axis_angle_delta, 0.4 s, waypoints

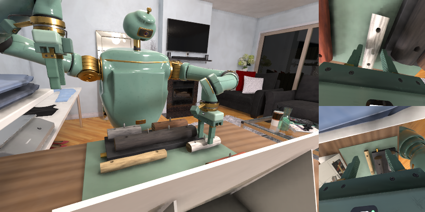R 428 -312 281, 0 0 -100, -100 0 0, 66. L 493 168 55, 0 0 -100, -100 -3 0, 46. Base. Camera 905 -223 332, -88 39 -27, 40 91 2

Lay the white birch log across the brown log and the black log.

right position: 0.0 0.0 0.0; rotation: -0.67 0.28 -0.69 0.4
left position: -0.1 0.0 -2.2; rotation: -0.12 -0.32 -0.94 0.4; gripper: 3.1
base: 0.0 0.0 0.0
